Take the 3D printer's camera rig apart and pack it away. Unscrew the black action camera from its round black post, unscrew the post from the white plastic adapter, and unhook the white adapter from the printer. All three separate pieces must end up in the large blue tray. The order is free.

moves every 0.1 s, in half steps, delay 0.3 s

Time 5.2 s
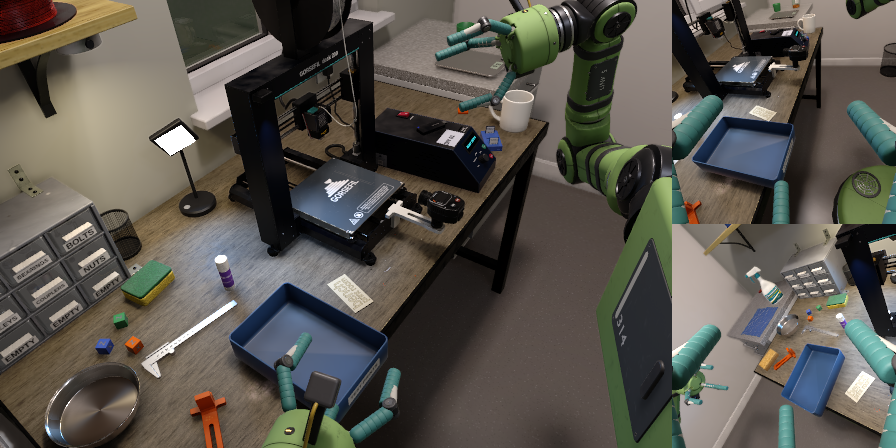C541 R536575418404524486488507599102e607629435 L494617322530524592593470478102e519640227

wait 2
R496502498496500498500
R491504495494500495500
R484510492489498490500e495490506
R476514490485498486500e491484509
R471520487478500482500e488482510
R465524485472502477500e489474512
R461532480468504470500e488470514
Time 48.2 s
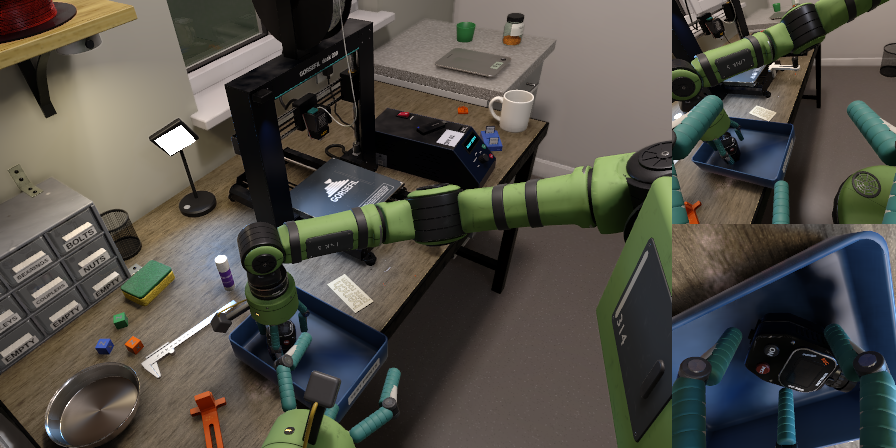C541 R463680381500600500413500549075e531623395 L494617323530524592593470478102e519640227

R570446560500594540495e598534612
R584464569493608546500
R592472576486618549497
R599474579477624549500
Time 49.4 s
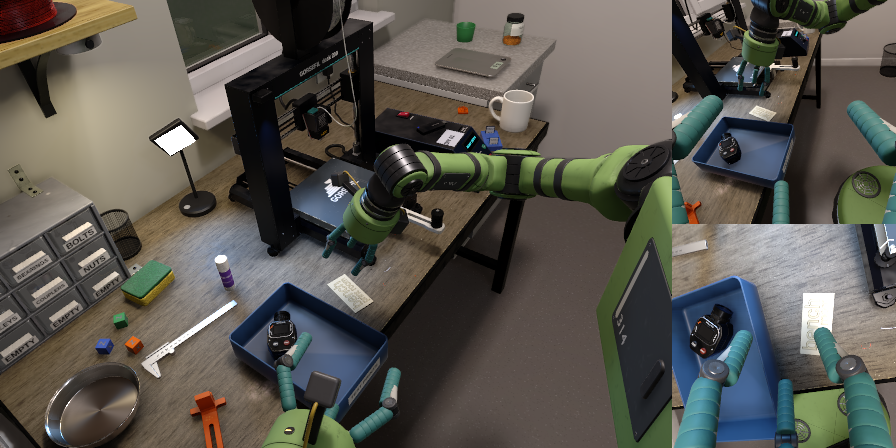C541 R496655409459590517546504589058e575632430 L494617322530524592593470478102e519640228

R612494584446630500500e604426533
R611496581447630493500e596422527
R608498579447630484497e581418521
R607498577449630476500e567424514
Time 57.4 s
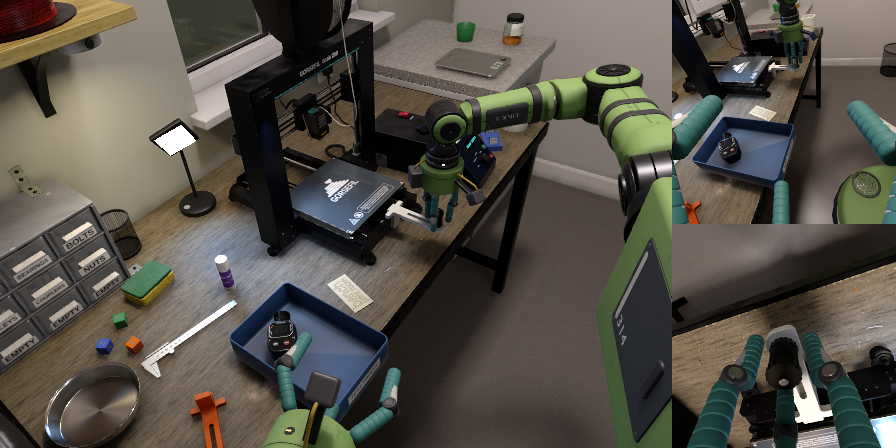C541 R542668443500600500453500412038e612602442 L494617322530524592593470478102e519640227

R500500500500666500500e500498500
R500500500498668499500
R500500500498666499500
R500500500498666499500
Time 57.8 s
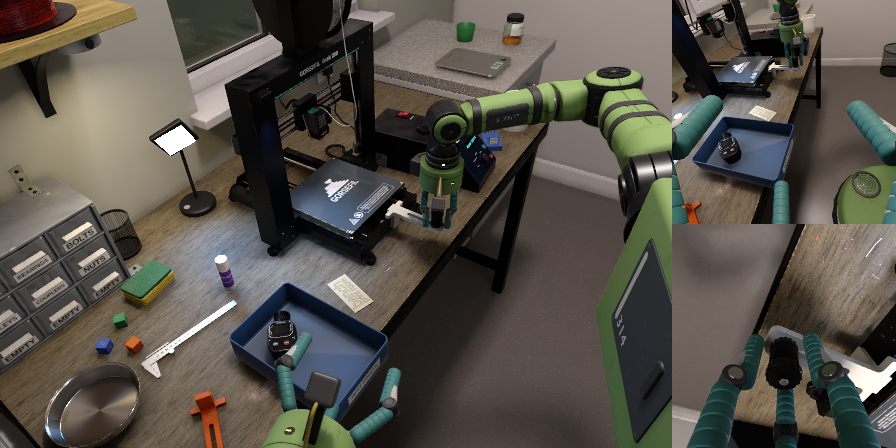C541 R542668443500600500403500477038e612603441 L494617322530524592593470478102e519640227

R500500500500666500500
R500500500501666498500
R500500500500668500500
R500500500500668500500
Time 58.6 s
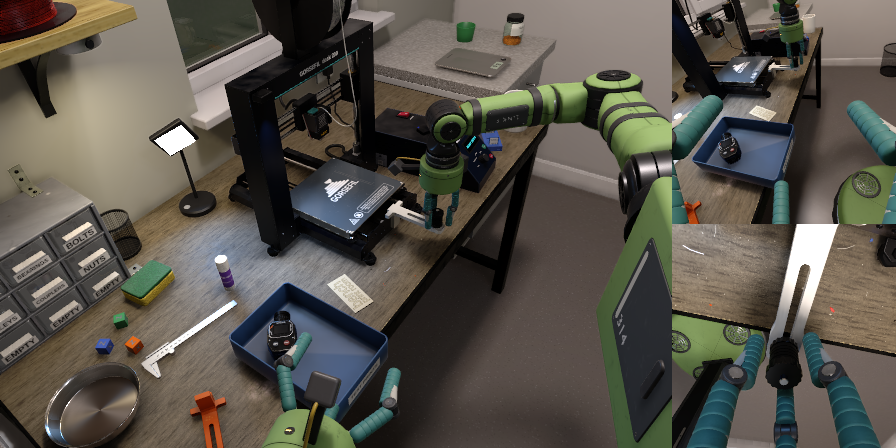C541 R542668443500600500498500600038e612605441 L494617322530524592593470478102e519640227

R500500500501666498500
R500500500501666498500
R500500500500666500500
R500500500500666500500
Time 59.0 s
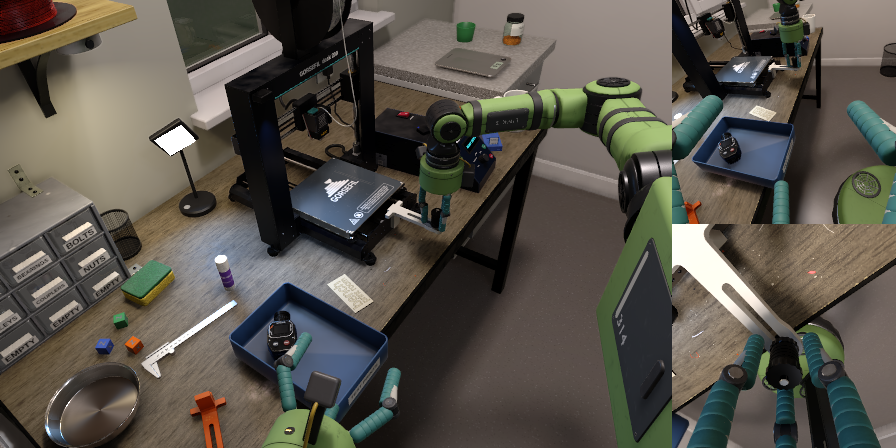C541 R542668443500600499576500565038e612608441 L494617322530524592593470478102e519640227

R500500500498666499500
R500500500498668499500
R500500500498654499500
R500500500500628500500
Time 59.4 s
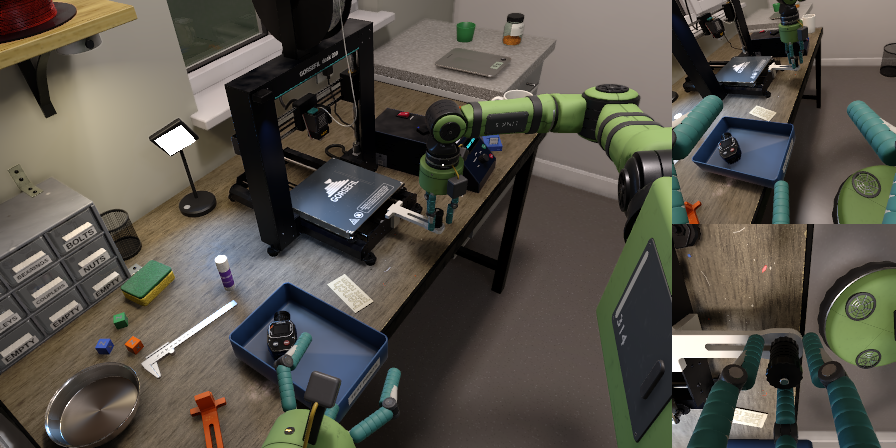C541 R542668443500600500598500482038e612611440 L494617322530524592593470478102e519640227

R500500500500590500500
R500500500500552500500
R500500500500524500480
hold
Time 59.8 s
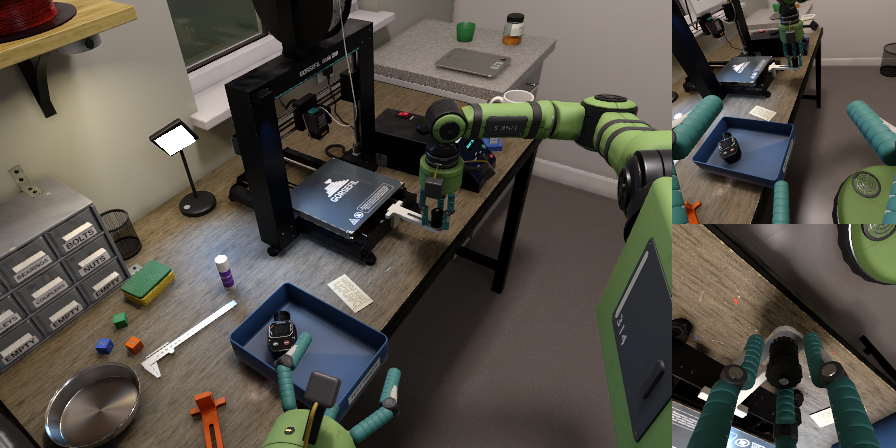C541 R542668443500600499552499415038e612615439 L494617322530524592593470478102e519640227

hold
hold
hold
hold
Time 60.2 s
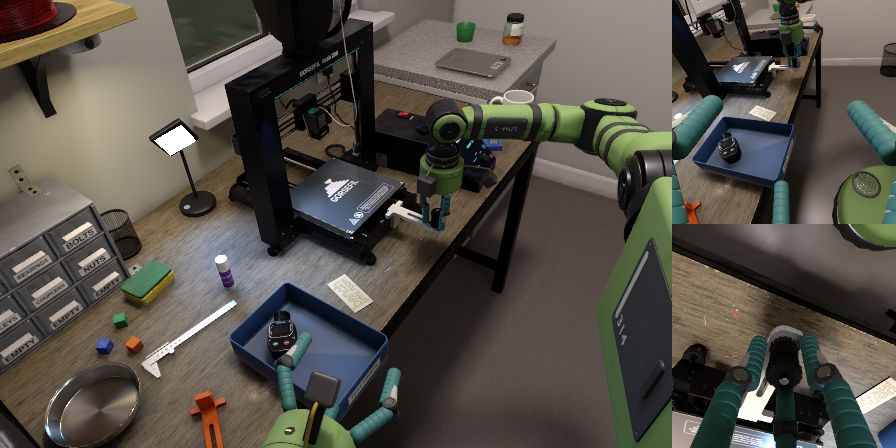C541 R542668443500600500531500405025e612616439 L494617322530524592593470478102e519640227

R500500500500486500490
R500500500500462500500
R500500500502424501500
R500500500502386501500
R500500500502358501500
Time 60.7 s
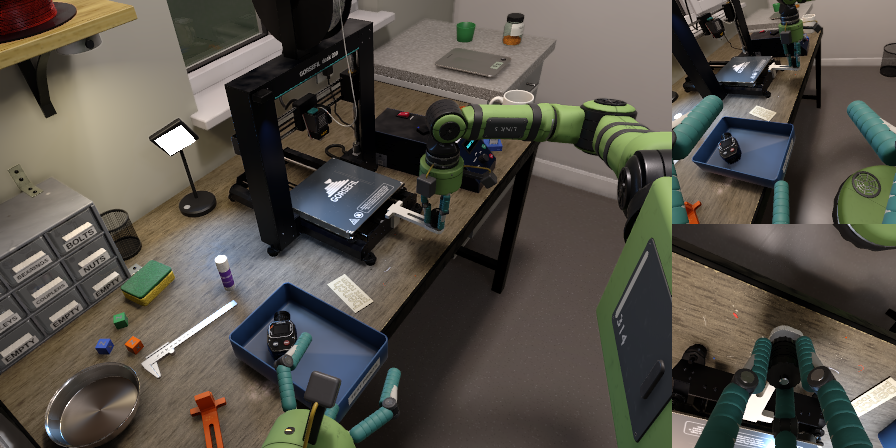C541 R542668443500600499532499405025e612616439 L494617322530524592593470478102e519640227

R500500500502344501500
R500500500502336501500
R500500500501334503500
R500498500499334502500
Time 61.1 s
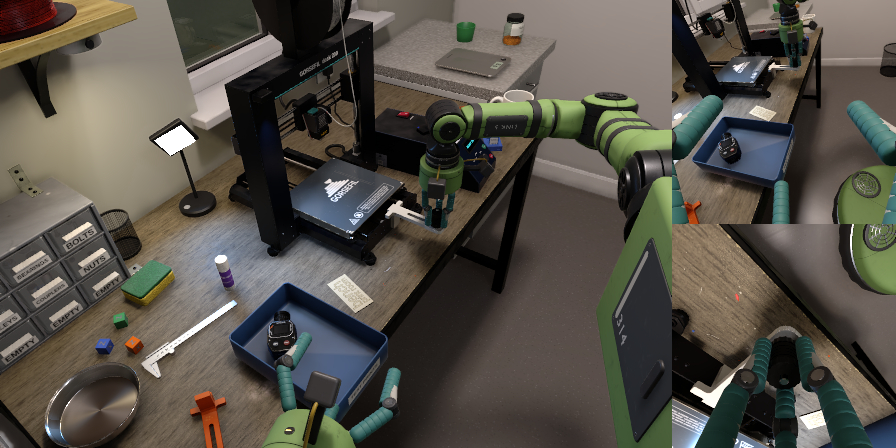C541 R542668443500600500573500432024e612613440 L494617322530524592593470478102e519640227

R498498499499334502500
R498498499499334502500
R498500499501334503500
R498500499499332502500
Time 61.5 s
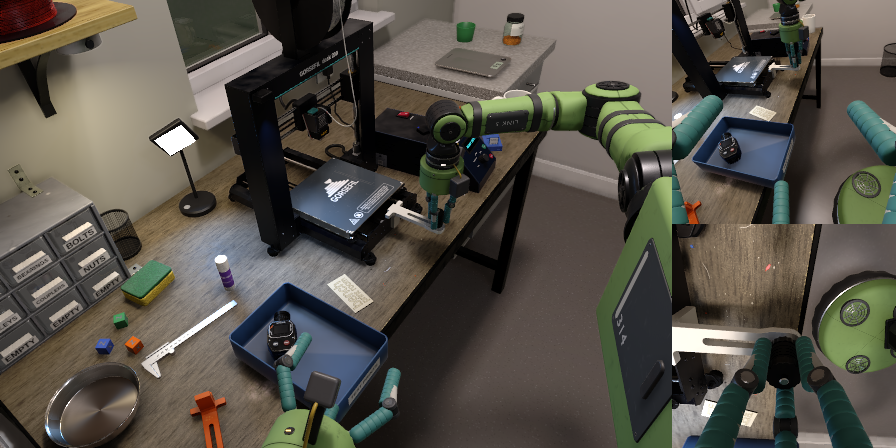C541 R543668443500600500599500513024e612608441 L494617322530524592593470478102e519640227

R498500499499332502500
R500500500499332502500
R500500500499334502500
R500500500500334500500
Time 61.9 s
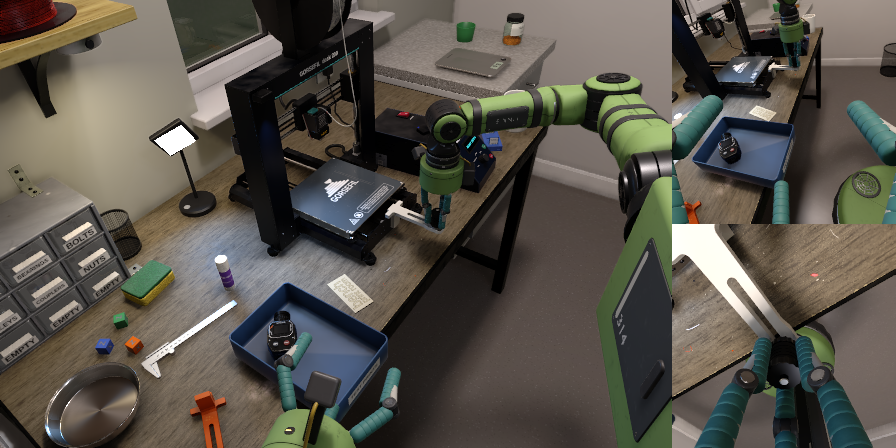C541 R543668443500600500553500585024e612605441 L494617323530524592593470478102e519640227

R500500500500334500500
R500500500500334500500
R500502500500334500500
R500502500500332500500
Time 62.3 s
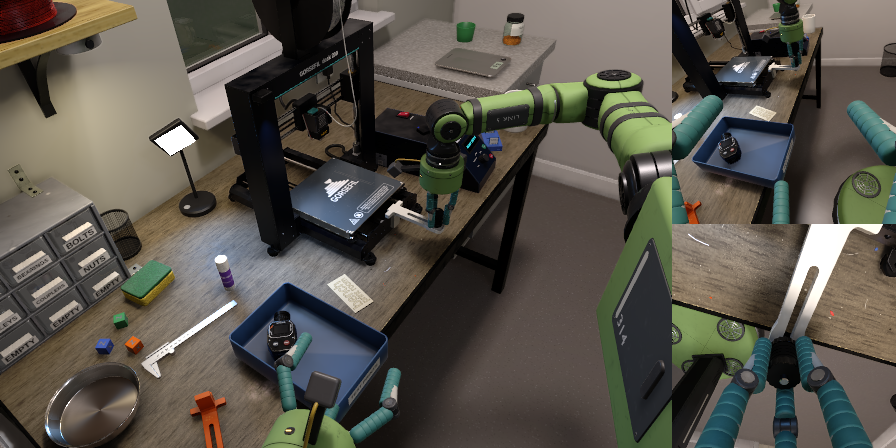C541 R542667443500600500467500594024e612604441 L494617322530524592593470478102e519640227

R500502500500332500500
R500500500500332500500
R500500500500334500500
R502500501500334500500
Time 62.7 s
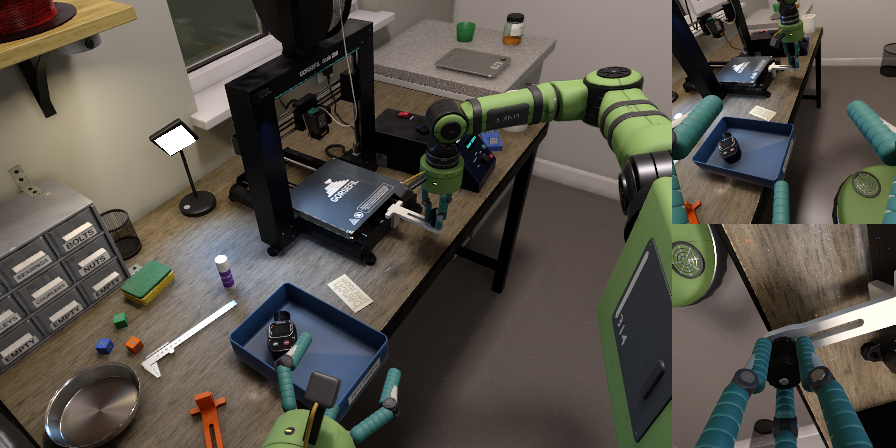C541 R542667443500600500406500534024e612603441 L494617322530524592593470478102e519640227

R502500501500334500500
R502500501500346500500
R500500500500368500500
R500500500501404498500
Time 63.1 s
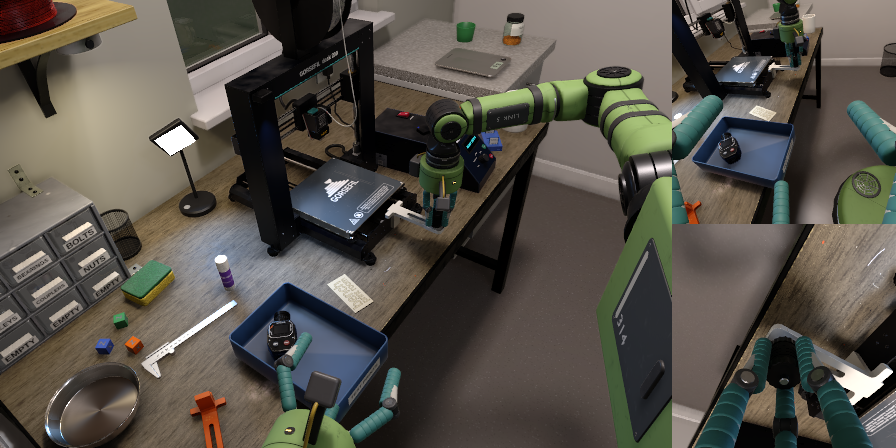C541 R542668443500600500415500448024e612603441 L494617322530524592593470478102e519640227

R500500500501444498500
hold
R500500500500492500500
hold
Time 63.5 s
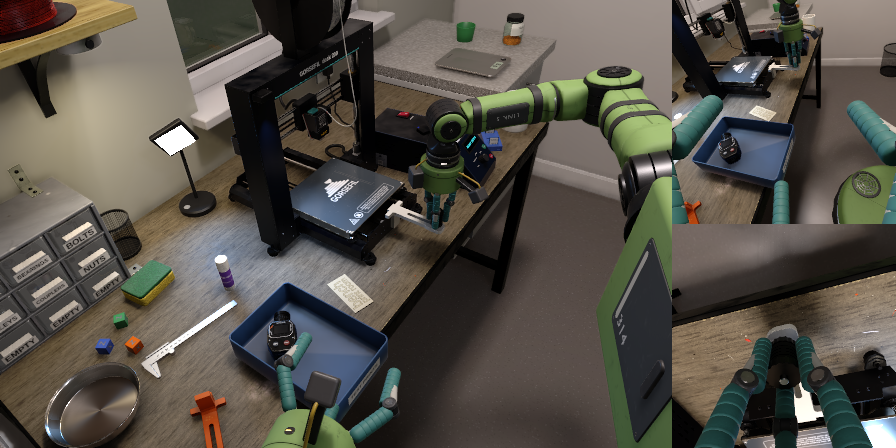C541 R542668443500600499473499404024e612603441 L494617322530524592593470478102e519640227

hold
hold
R500500500500500500513
hold
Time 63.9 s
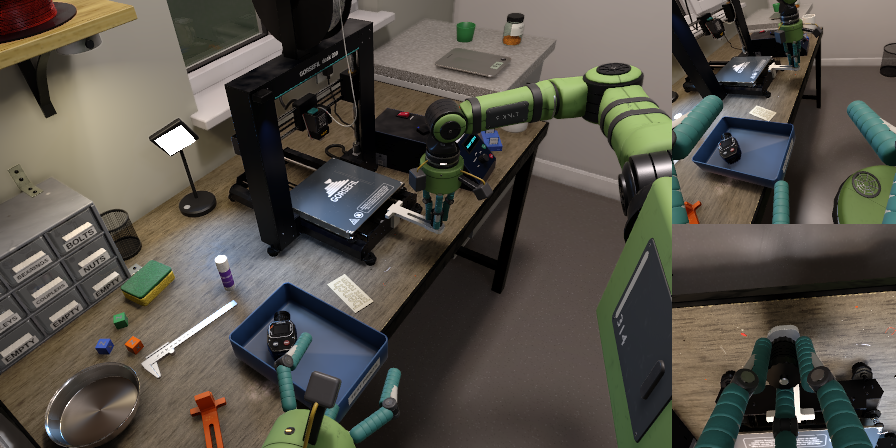C541 R542667443500600500484500401024e612602442 L494617322530524592593470478102e519640227

hold
hold
R500500500500504500500
R500500500500526500500
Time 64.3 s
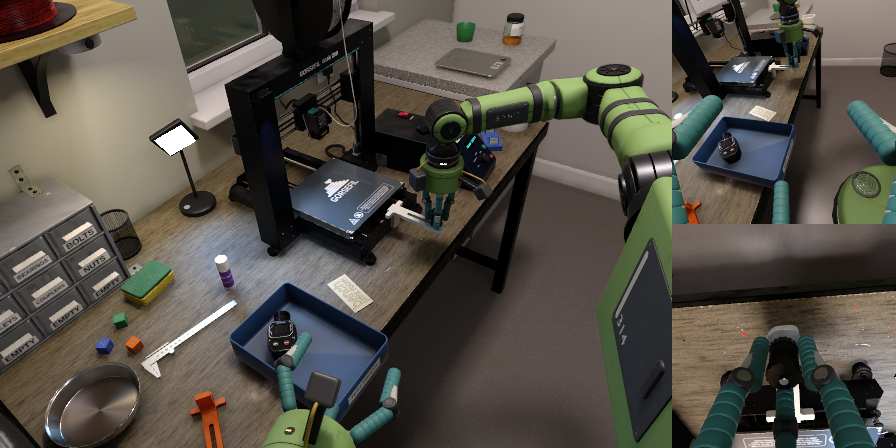C541 R542667443500600500484500401037e612602442 L494617322530524592593470478102e519640227

R500500500500554500500
R500500500500596500500
R500500500500628500500
R500500500500652500500e497496501
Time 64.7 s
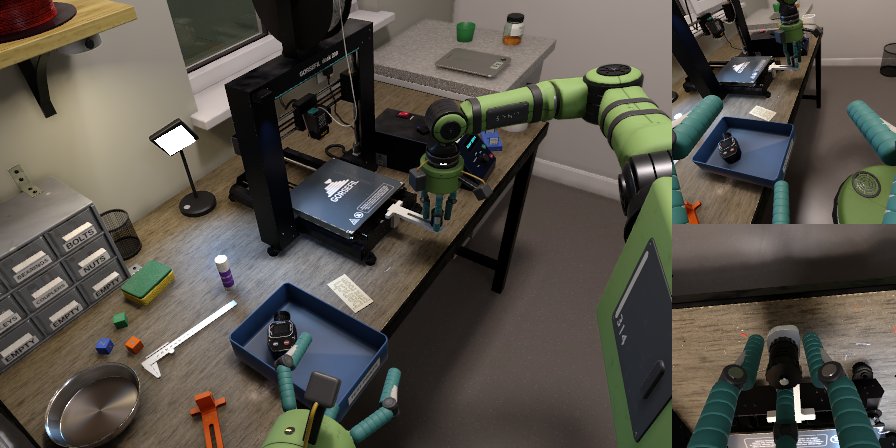C541 R542667443500600500481500402038e612602442 L494617322530524592593470478102e519640227

R500500500498662499500
R500500500498666499500
R500500500498666499500
R500500500500666500500
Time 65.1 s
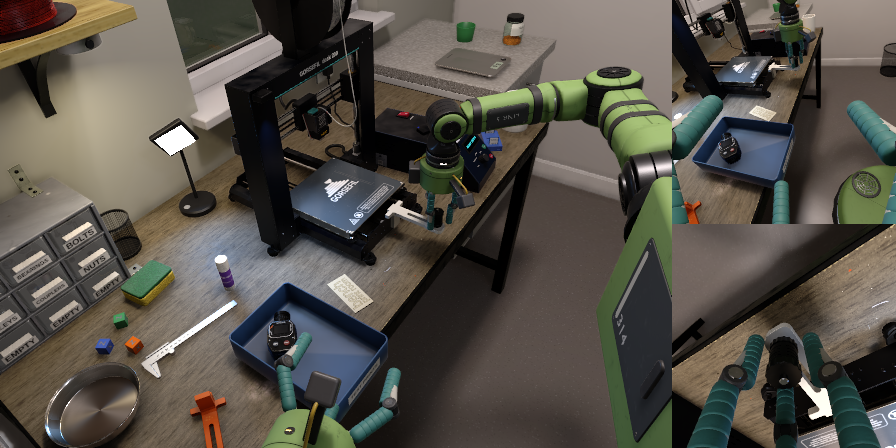C541 R542667443500600500430500428038e612603441 L494617322530524592593470478102e519640227

R500500500501666498500
R500500500501666498500
R500500500498666499500
R500500500500668500500
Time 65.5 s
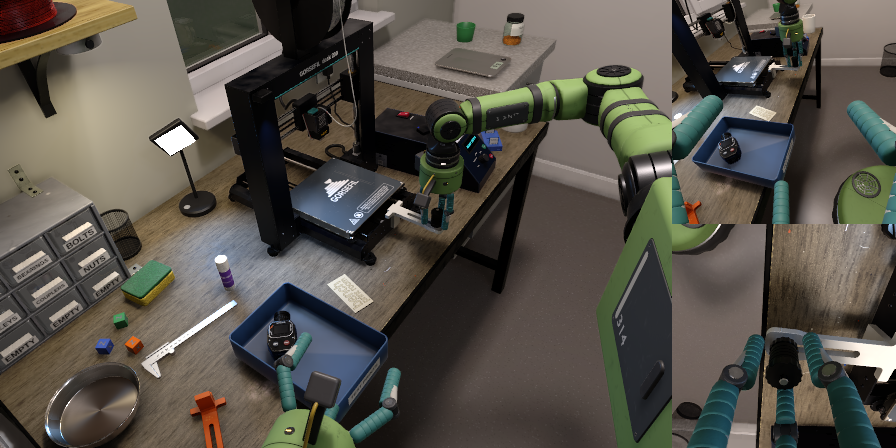C541 R542668443500600499400500508038e612603441 L494617322530524592593470478102e519640228

R500500500500668500500
R500500500500668500500
R500500500498666499500
R500500500498666499500e498508499
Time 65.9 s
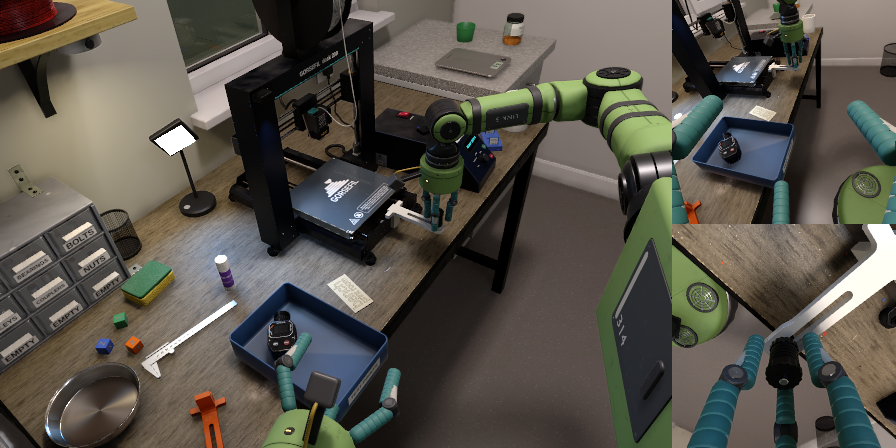C541 R542668443500600500444500583038e612604441 L494617322530524592593470478102e519640227

R500500500500666500500
R500502500501666498500
R500500500501666498500
R500500500498666499500
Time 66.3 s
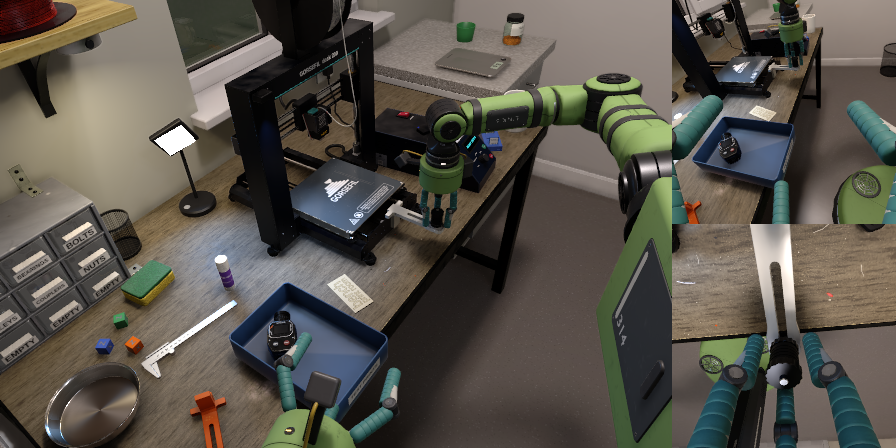C541 R542667443500600500529501596038e612606441 L494617322530524592593470478102e519640227

R500498500500666500500
R500500500500668500500
R500500500500668500500
R500500500498668499500
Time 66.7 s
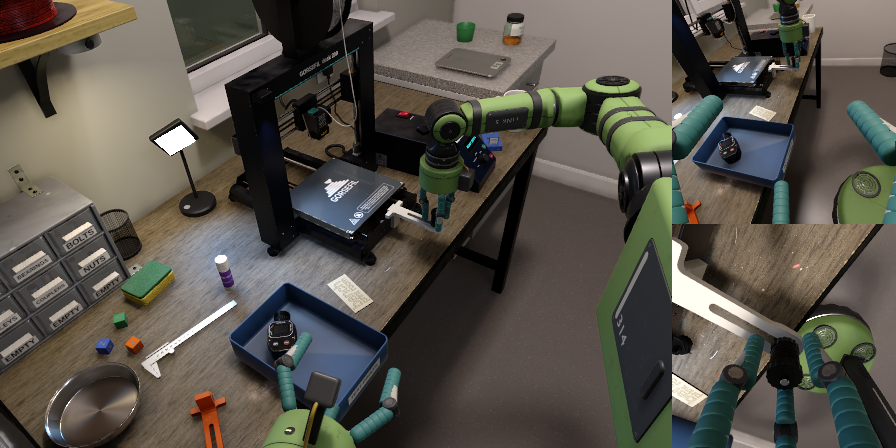C541 R542667443500600500592500538038e612607441 L494617322530524592593470478102e519640227

R500500500498662499500
R502500501498642499500
R500500500500614500500
R500500500500574500500
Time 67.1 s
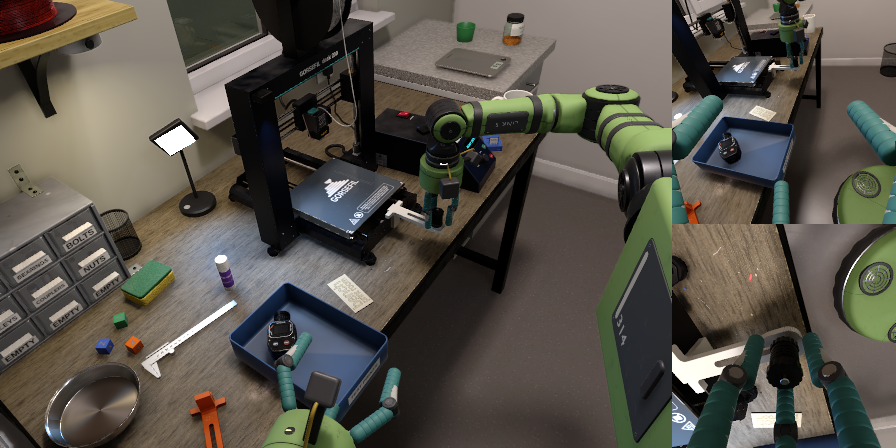C541 R542667443500600500588500452038e612611440 L494617322530524592593470478102e519640227

R501500498500540500480
R500500500
hold
hold
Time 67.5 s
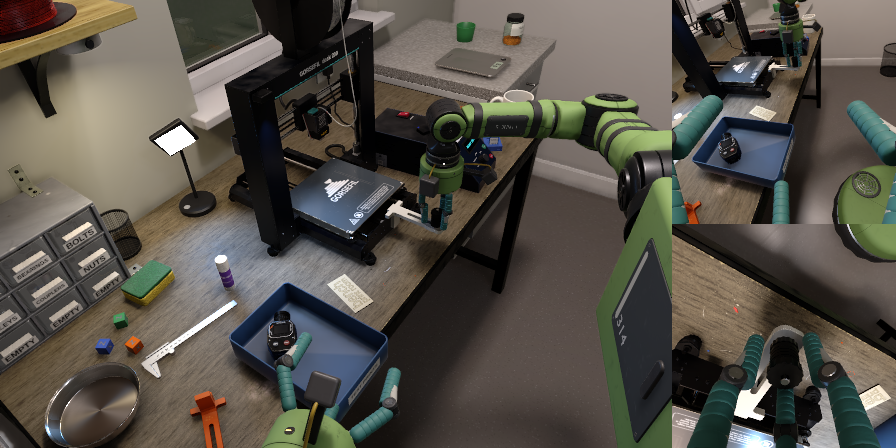C541 R542667443500600500538500407038e612614439 L494617323530524592593470478102e519640227

R500502500500496500500
R500502500500474500500
R500502500500444500490
R500500500500404500500
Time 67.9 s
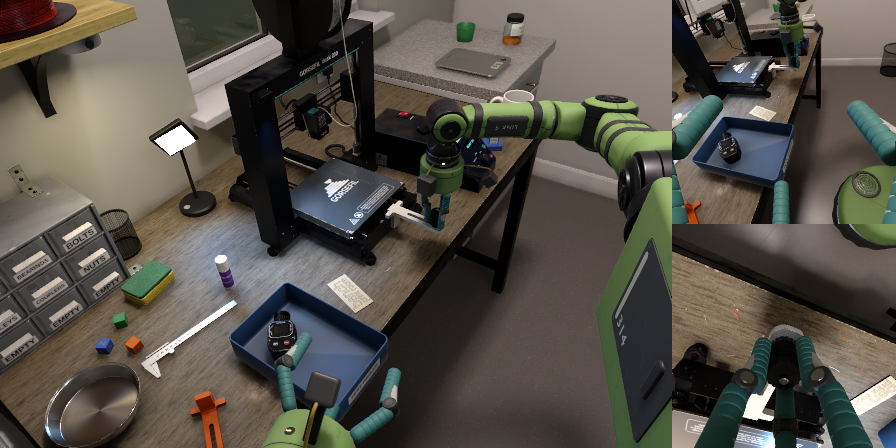C541 R542667443500600500531500405025e612615439 L494617322530524592593470478102e519640227

R500500500500372500500
R500500500500350500500
R500500500500338500500
R500500500500334500500
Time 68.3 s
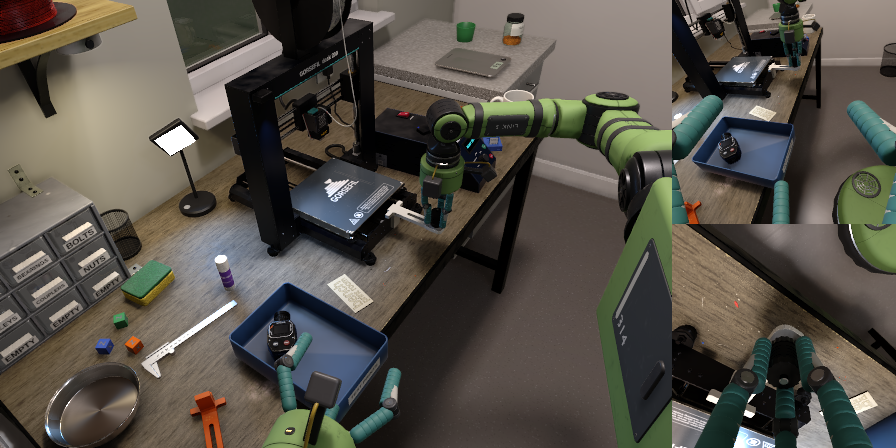C541 R542667443500600500559500419025e612613440 L494617322530524592593470478102e519640227

R500500500500334500500
R500500500500334500500
R500500500500334500500
R500500500500332500500
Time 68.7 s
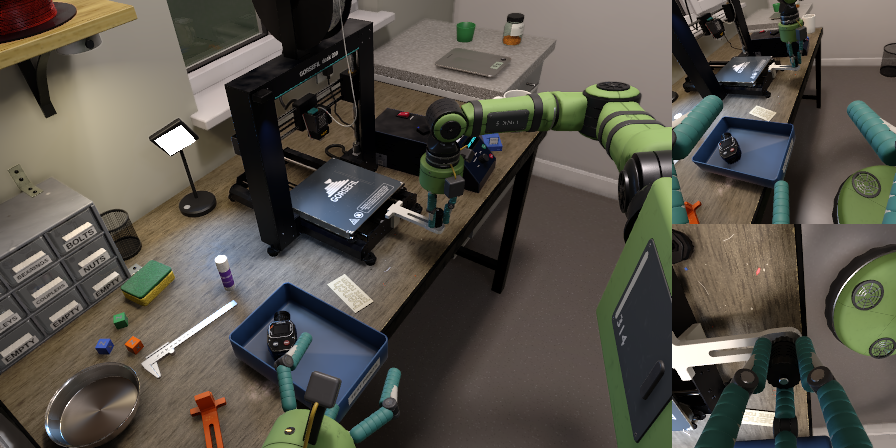C541 R542667443500600500600500491024e612609440 L494617322530524592593470478102e519640227

R500500500500332500500
R500500500502332501500
R500500500502334501500
R500500500499334502500
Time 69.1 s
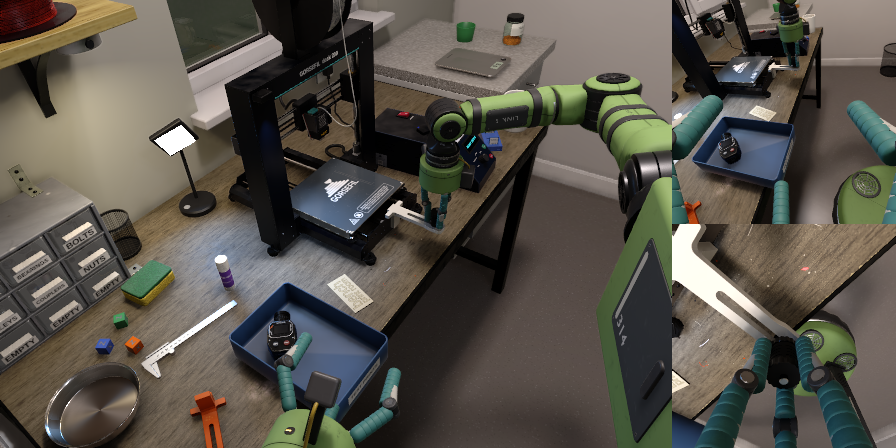C541 R542667443500600500570500571024e612606441 L494617322530524592593470478102e519640227

R500500500500334500500
R500500500500334500500
R500500500499334502500
R500500500499334502500
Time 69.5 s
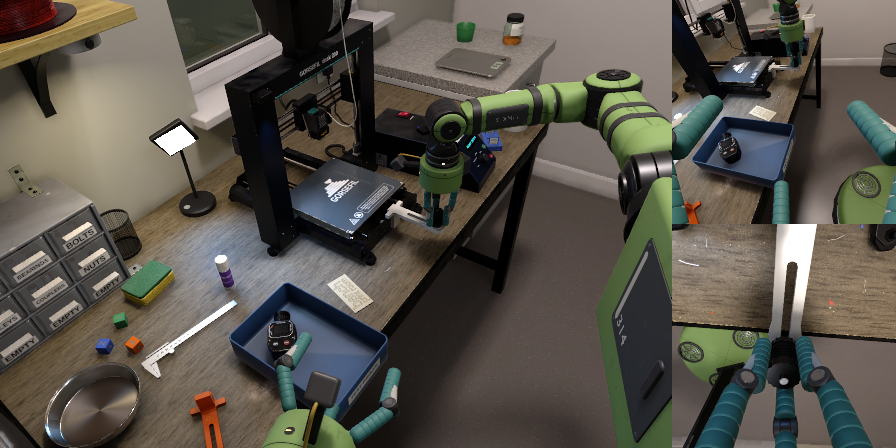C541 R542667443500600500489500599024e612604441 L494617323530524592593470478102e519640227

R500500500499332502500
R500500500499332502500
R498500499499332502500
R498500499499334502500
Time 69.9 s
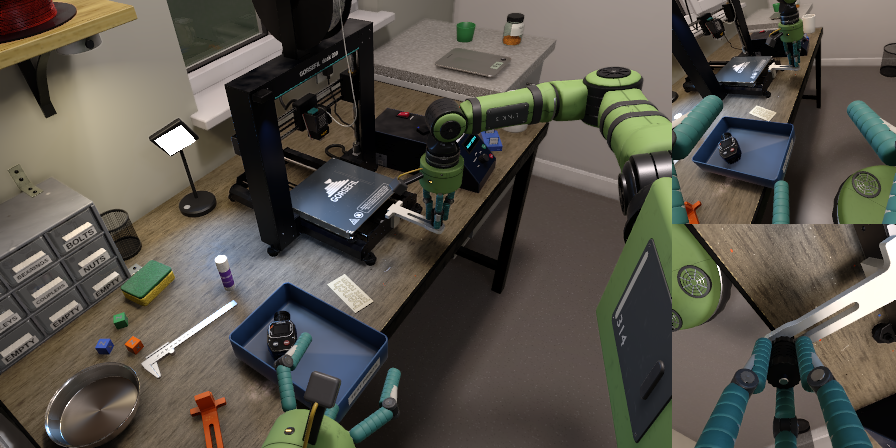C541 R543667443500600500416500554024e612603441 L494617322530524592593470478102e519640227

R498500499500334500500
R500502500500334500500
R500502500500336500500
R500502500500356500500
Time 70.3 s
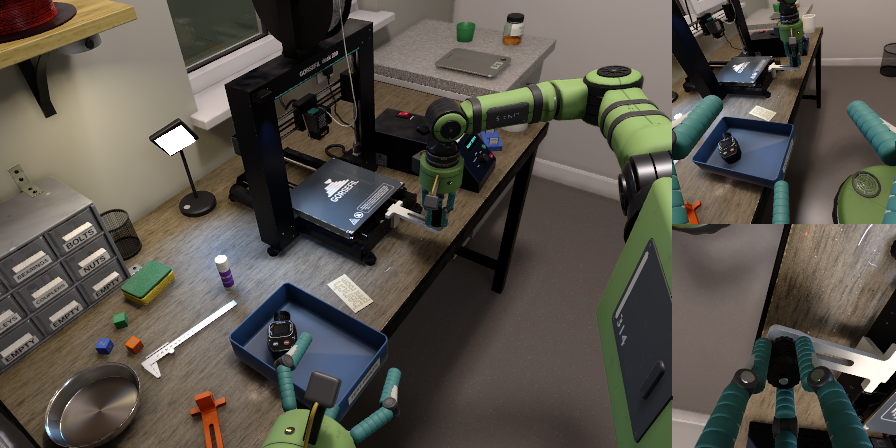C541 R542667443500600500405500468024e612603441 L494617322530524592593470478102e519640227

R500502500500384500500
R500500500498426499500
hold
hold
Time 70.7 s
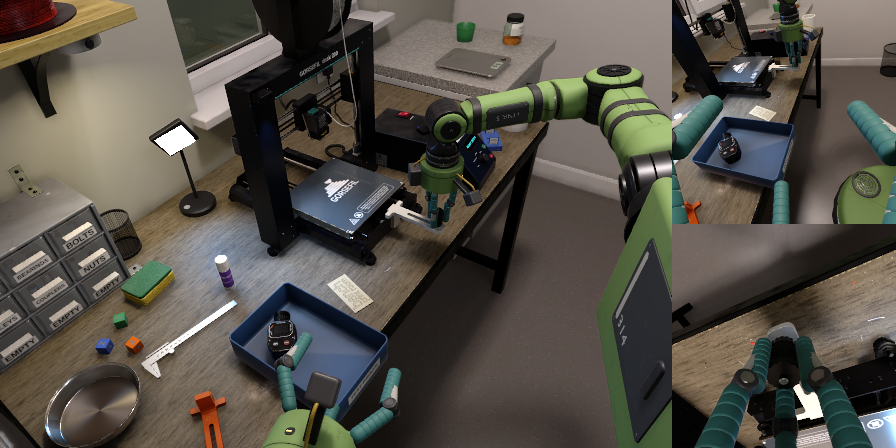C541 R542667443500600500460500408024e612602441 L494617322530524592593470478102e519640227

hold
R502502501
hold
hold
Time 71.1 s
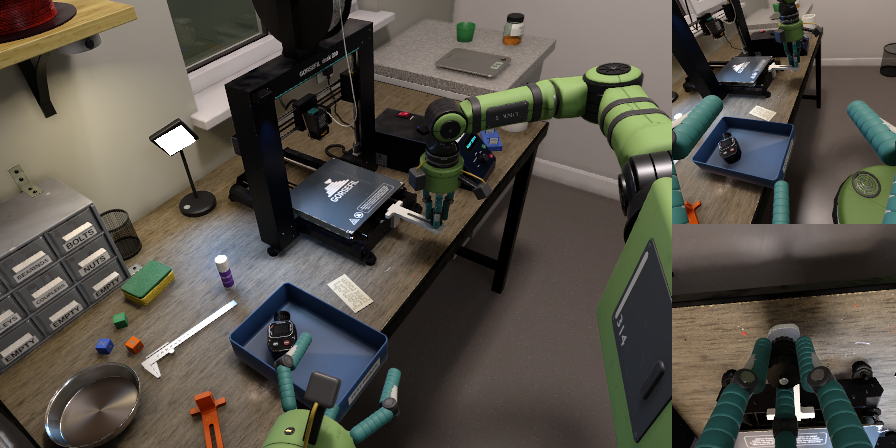C541 R542667443500600500483500401024e612602442 L494617322530524592593470478102e519640227

R502502501500500500500
hold
hold
hold
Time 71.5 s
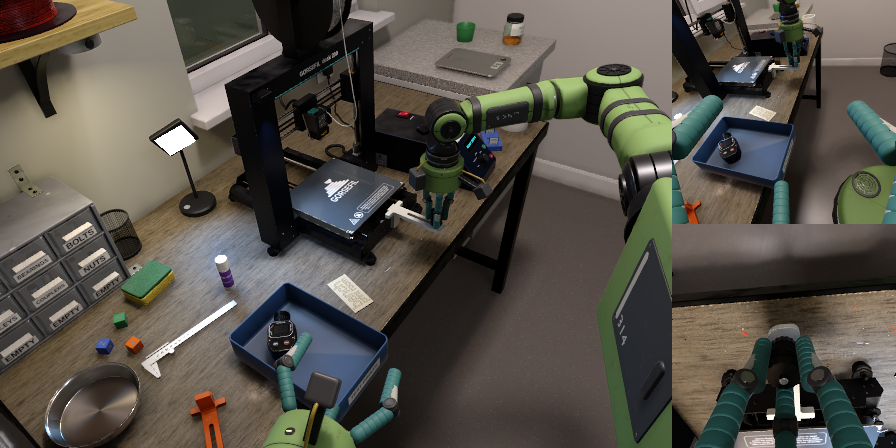C541 R542667443500600500483500401024e612602442 L494617322530524592593470478102e519640227

hold
R500502500498500499513
hold
R500500500
hold
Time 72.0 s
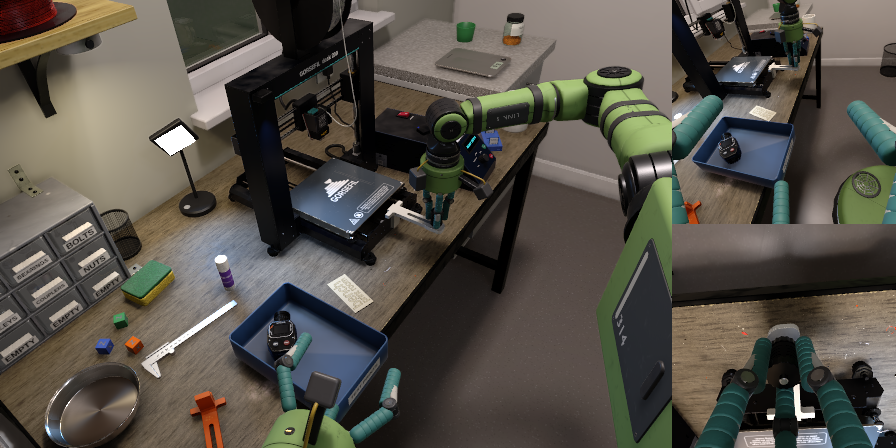C541 R542667443500600500484500401024e612603441 L494617322530524592593470478102e519640227

R500500500500514500500e502494501
R500502500500538500500
R500502500500574500500
R500502500500612500500
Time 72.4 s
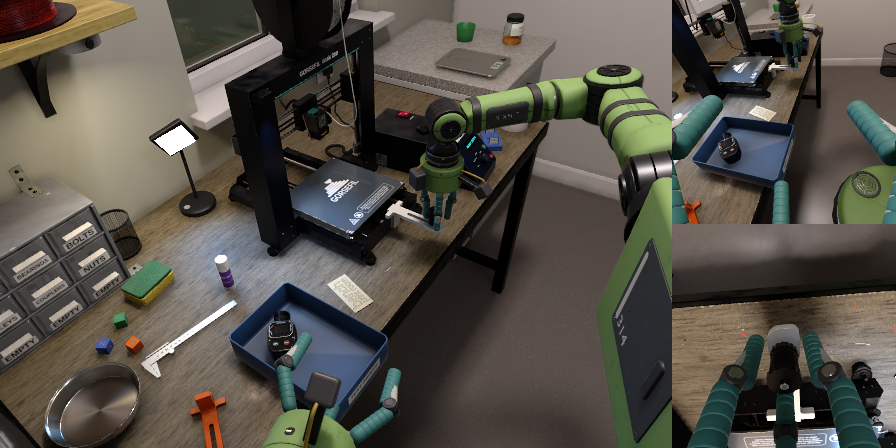C541 R542667443500600500484500401037e612602441 L494617322530524592593470478102e519640227

R500502500500642500500
R502502501500658500500
R501500503498664499500
R499498502498666499500
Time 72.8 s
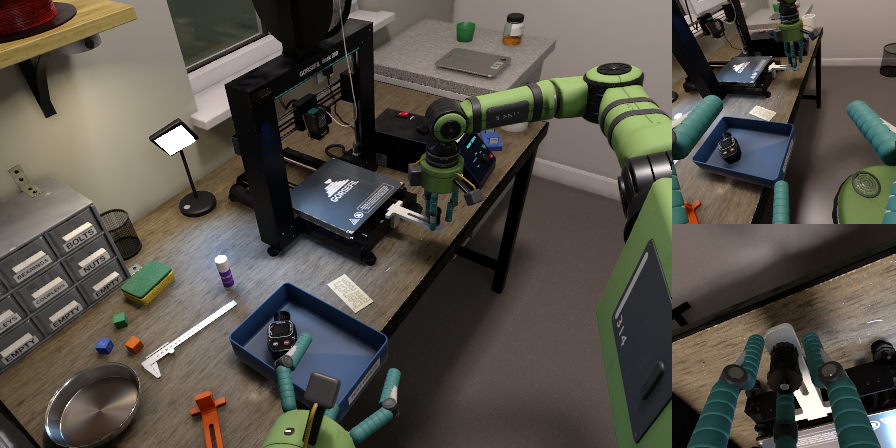C541 R542667443500600500447500415037e612602442 L494617322530524592593470478102e519640228

R500498500498666499500
R500500500501666498500
R500500500501666498500
R500500500500666500500
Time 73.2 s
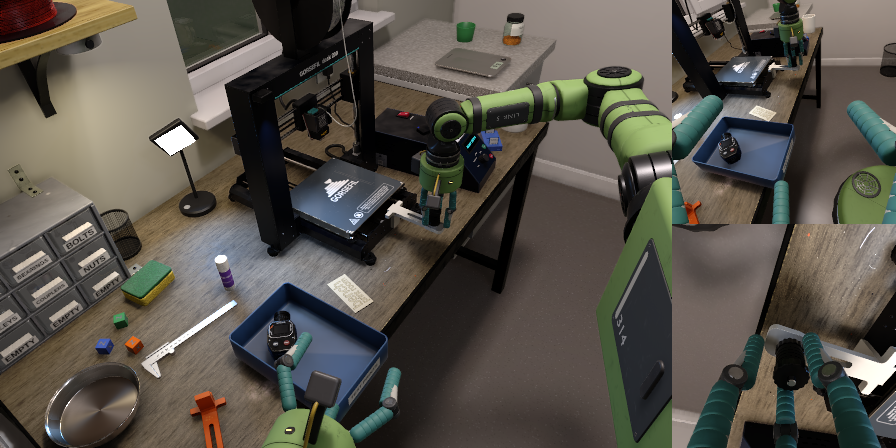C541 R542667443500600499401500486037e612603441 L494617323530524592593470478102e519640227

R500500500500668500500e503504499
R500500500500668500500
R500500500498666499500
R500500500498666499500
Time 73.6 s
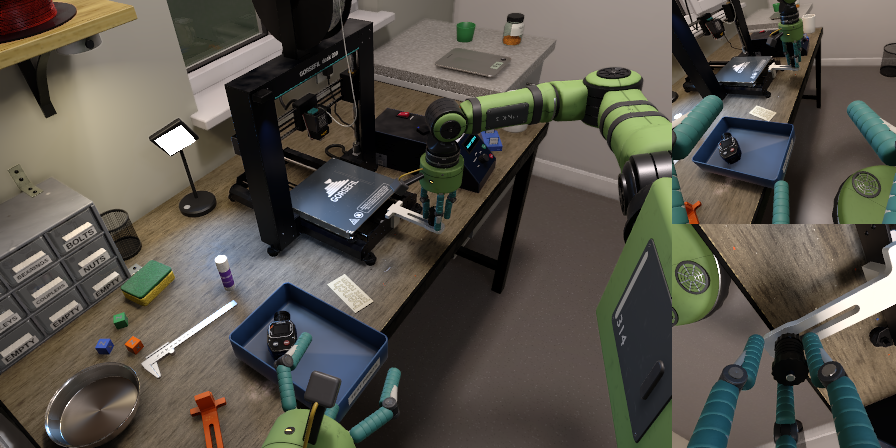C541 R543667443500600500427500568037e612603441 L494617322530524592593470478102e519640227

R498500499498666499500
R500500500501666498500
R500500500501666498500
R500500500501666498500
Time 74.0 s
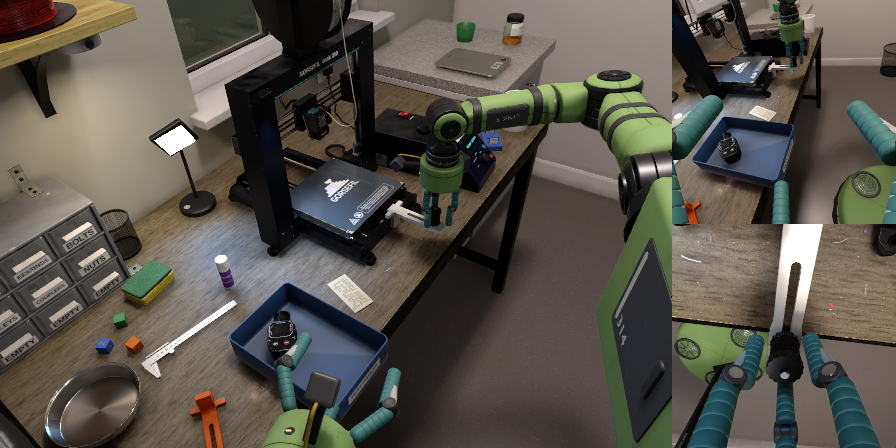C541 R542667443500600499507501600037e612604441 L494617322530524592593470478102e519640227

R501502498500668500500
R500502500500668500500
R500500500500668500500
R500500500500666500500
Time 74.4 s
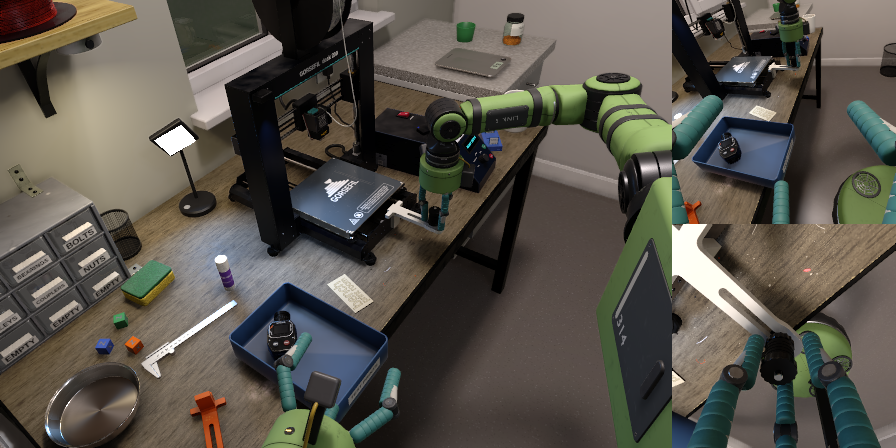C541 R542667443500600500582500558037e612606441 L494617322530524592593470478102e519640227

R500500500498666499500
R500500500498666499500
R500500500498654499500
R500500500500632500500
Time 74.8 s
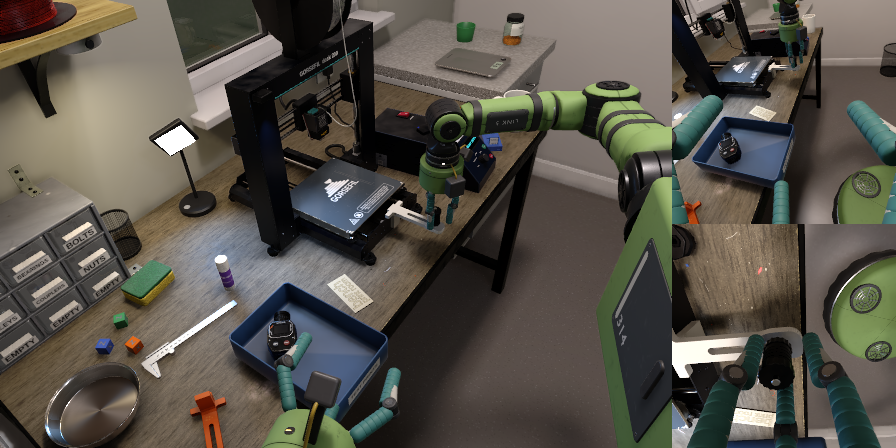C541 R542667443500600500596500472037e612609441 L494617322530524592593470478102e519640227

R500500500500594500500
R500500500500556500500
R500500500500526500480
R500500500
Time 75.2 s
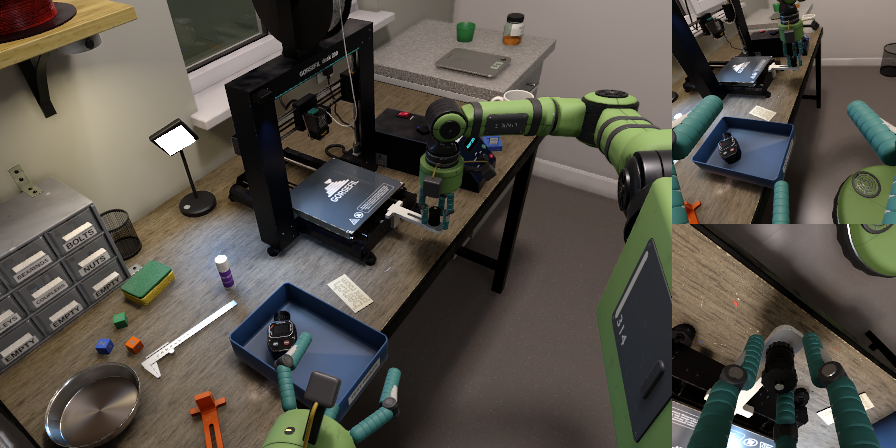C541 R542667443500600500547500412037e612612440 L494617323530524592593470478102e519640227

hold
hold
hold
hold
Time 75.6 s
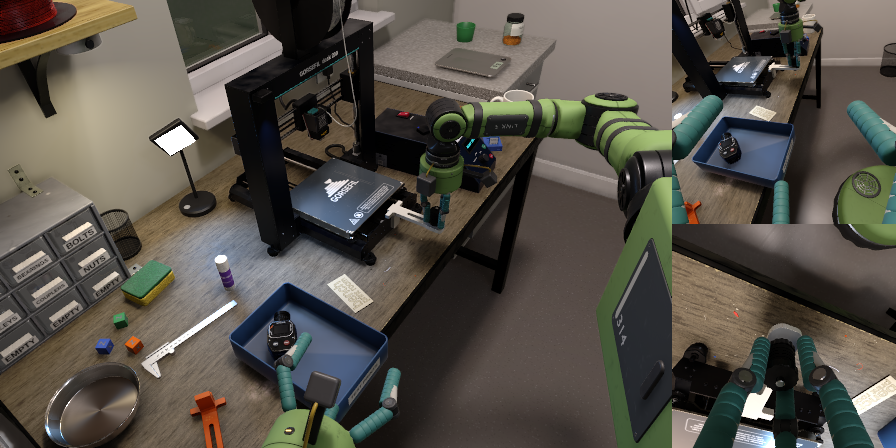C541 R542667443500600500531500405027e612614439 L494617322530524592593470478102e519640227

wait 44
R500500500500486500500
R500500500500460500500
R500500500500424500500
R500500500500386500500
R500500500500358500500
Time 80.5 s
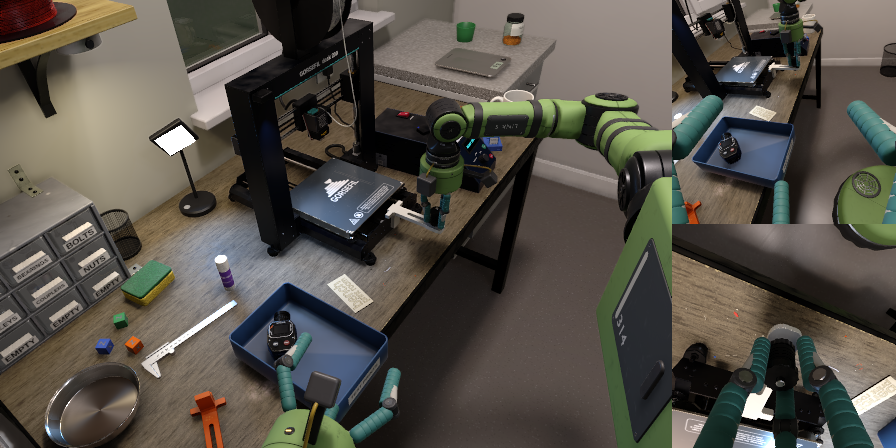C541 R542667443500600500532500405026e612614439 L494617322530524592593470478102e519640227

R500500500500342500500
R500500500500336500500
R500500500500334500500
R500500500502334501500
